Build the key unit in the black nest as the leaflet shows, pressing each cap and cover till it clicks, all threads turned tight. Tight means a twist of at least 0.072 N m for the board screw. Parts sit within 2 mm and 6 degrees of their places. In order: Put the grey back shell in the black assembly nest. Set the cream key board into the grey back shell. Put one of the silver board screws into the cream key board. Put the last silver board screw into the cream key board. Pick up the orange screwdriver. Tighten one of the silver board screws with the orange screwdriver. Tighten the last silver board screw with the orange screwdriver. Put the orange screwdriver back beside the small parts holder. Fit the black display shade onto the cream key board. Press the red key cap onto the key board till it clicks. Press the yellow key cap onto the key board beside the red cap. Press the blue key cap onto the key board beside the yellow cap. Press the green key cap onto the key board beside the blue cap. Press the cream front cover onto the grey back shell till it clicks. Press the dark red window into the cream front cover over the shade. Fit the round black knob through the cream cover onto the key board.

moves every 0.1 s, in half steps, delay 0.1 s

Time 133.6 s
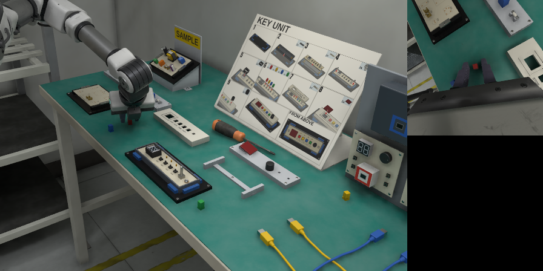C529 R456645531481579559595501531015e400569548

hold
hold
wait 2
R500488500e500484500
R503474499e502464501
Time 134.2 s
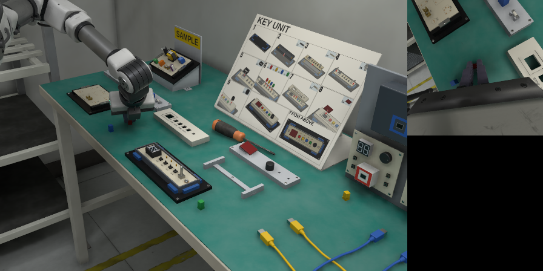C529 R456644531481579558595501531010e400568548

R512454501501508498500e508438496
R523444499500518500500e506436495
R541460497500530500500
R559482495500542500500
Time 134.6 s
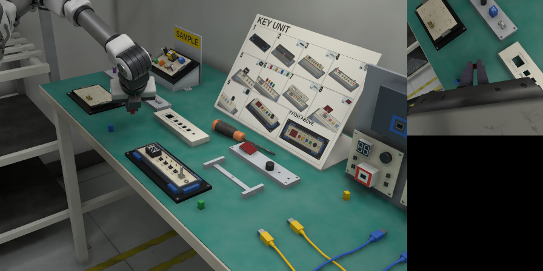C529 R461635531488579560598500519010e401557547

R569496494500552500500
R569500491498554499500
R566500489498554499500
R562500487500554500500e494498501
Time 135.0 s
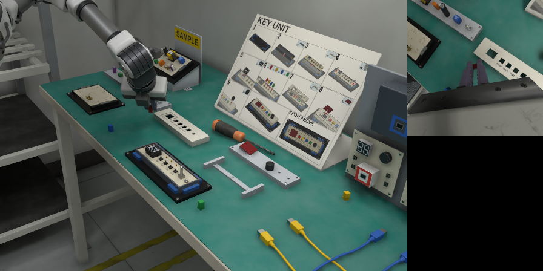C529 R475634529512579560598500480010e404553546

R559500487501556498500e487502501
R556500485499556497500
R548500482498554499500
R541500482498554499500
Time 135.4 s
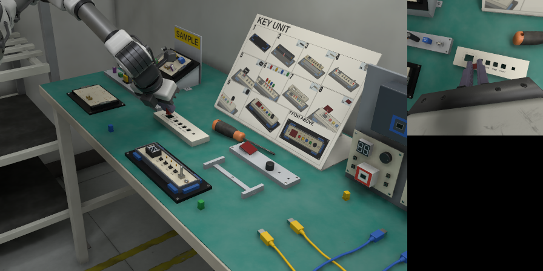C529 R487634526535579551582500443010e401552546

R535500480500554500500
R529500479500554500500e473478496
R522500474498554499500e473476494
R515498471498554499500e471476492
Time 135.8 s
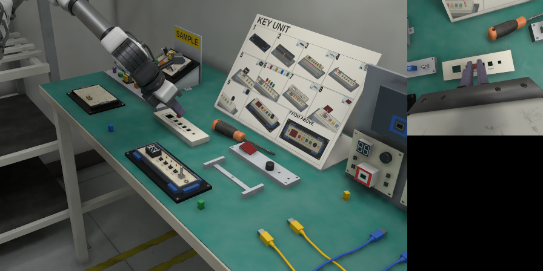C529 R494635521552579533553501415010e396548545

R508498467498554499500e467482495
R504500462498554499500e469488496
R499500456498554499500e471498497
R497498452500554500500e481490496
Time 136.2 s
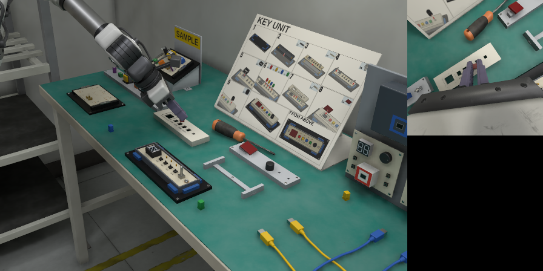C529 R495635513561579510516500401010e389546544

R493498447500554500500e489486495
R488500443500554500500e497482493
R484500438500554500500e506474492
R482500434500554500500e520462489
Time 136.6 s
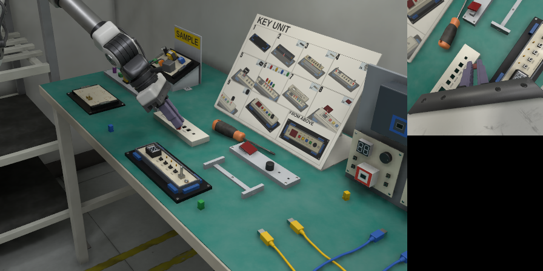C529 R492634501560579486477500403010e388542543

R480500433498554499500e532454485
R480500438500552500500e532462488
R478500437501552498500e508512506
R476502433500552500500e483570525
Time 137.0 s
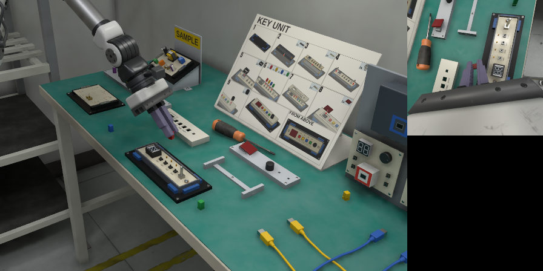C529 R488634487550579465442501419010e393537542

R474500439498548499500e481584524
R478500451500538500500e491562516
R487506467500526500500e503538509
R492514483500514500500
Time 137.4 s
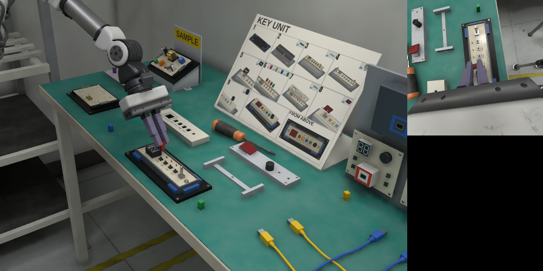C529 R484635476538579452421500438010e391550546

R497512493500506500500
hold
hold
hold
hold
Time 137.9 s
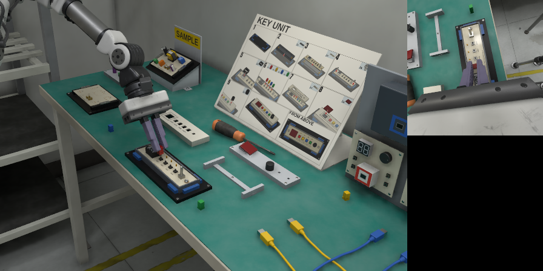C529 R483636475537579451420500440010e392552546

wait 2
R501502498
R501502496
R501506496
R501508498
R501510498
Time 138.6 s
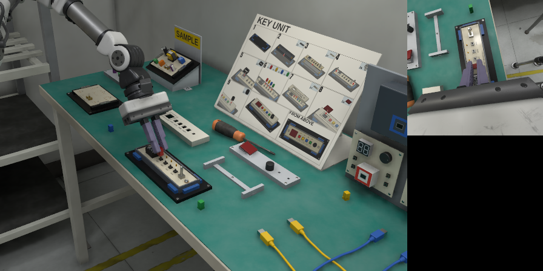C529 R484637475537579451420500440010e393552546

R500508500
R500506500
R499504502502500501500
hold
